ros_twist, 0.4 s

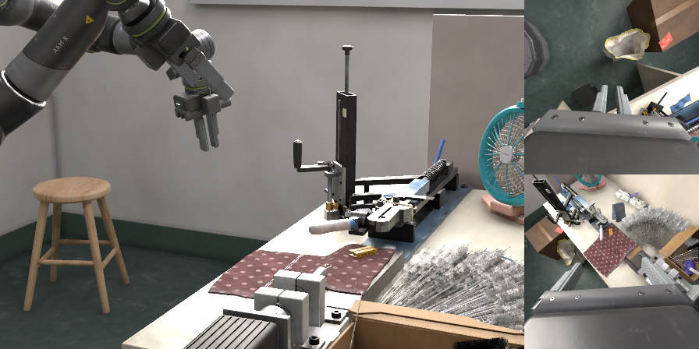R 615 130 364, 37 57 -73, 80 -60 -6, 110. L 366 584 164, 3 22 -98, 48 85 20, 16. Camera 1244 -1006 549, -42 88 -24, 90 43 -1

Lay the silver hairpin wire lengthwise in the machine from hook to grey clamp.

right_twist: {linear: {x: 0.001, y: -0.002, z: -0.001}, angular: {x: 0.00, y: 0.00, z: 0.00}}
right_gripper: {position: 0.110}
left_twist: {linear: {x: 0.211, y: -0.144, z: -0.002}, angular: {x: 0.45, y: 0.03, z: -0.75}}
left_gripper: {position: 0.016}
